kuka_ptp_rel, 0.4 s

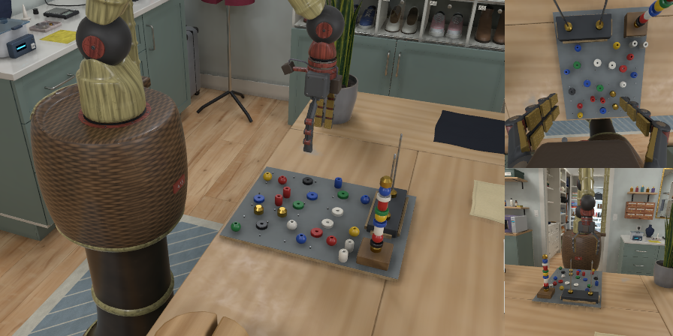R joints -10 15 24 103 0 38 12, 539 91 197, -1 -1 -100, -2 -100 1, 121. Torso joints 378. Base. Camera 800 -1042 833, -30 79 -53, 94 35 0

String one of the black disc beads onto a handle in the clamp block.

PTP_REL {A1 -5.96, A2 5.89, A3 4.83, A4 -0.96, A5 0.23, A6 -9.85, A7 5.10}
GRIP(68.6)
